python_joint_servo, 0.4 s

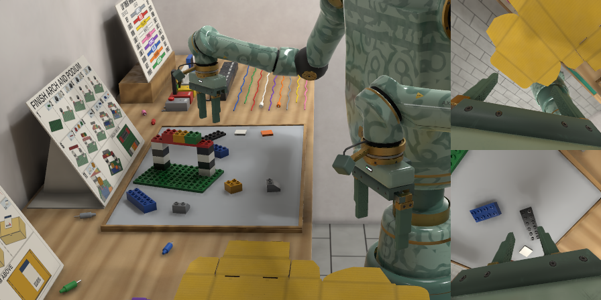R joints -2 37 34 96 89 -137 10, 299 -570 84, 1 1 -100, 33 -95 0, 48. L joints 44 75 -54 133 105 -106 88, 318 320 168, 0 0 -100, -1 -100 0, 110. Torso joints 386. Base. Camera 905 1207 736, -32 -87 -37, -93 36 -6
right.servo_j([-0.043, 0.654, 0.585, 1.670, 1.557, -2.384, 0.166])
right.gripper.move(0.048)
left.servo_j([0.762, 1.314, -0.944, 2.328, 1.838, -1.854, 1.530])
left.gripper.move(0.110)
torso.move(0.386)
base.move(0.000, 0.000, 0.000)

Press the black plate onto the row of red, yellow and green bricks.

right.servo_j([-0.035, 0.610, 0.611, 1.592, 1.413, -2.274, -0.081])
left.servo_j([0.760, 1.312, -0.945, 2.326, 1.835, -1.854, 1.530])
torso.move(0.387)
